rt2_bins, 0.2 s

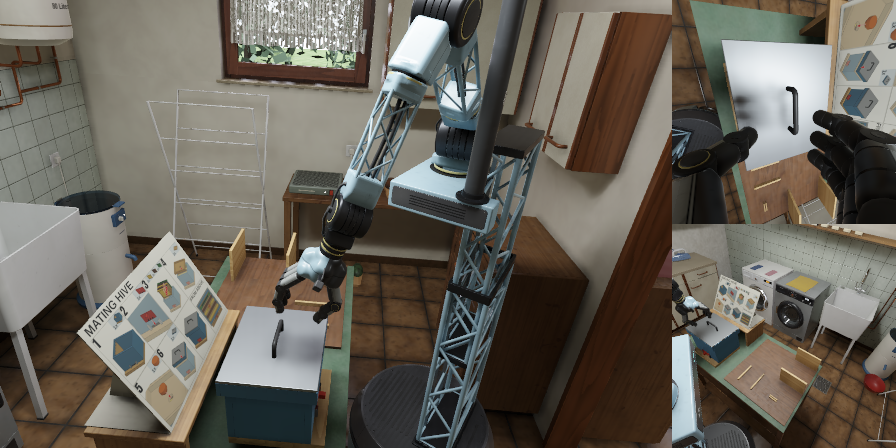R 190 622 357, 31 18 -93, 85 38 36, 71, tips 0 -48 176, 30 46 178, 0 46 178, -30 46 178. Camera -323 1296 1012, 48 -76 -45, -83 -56 6

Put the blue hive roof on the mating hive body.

0 114 120 137 132 129 122 99 128 122 128 128 134 128 128 134 128 128 134 128
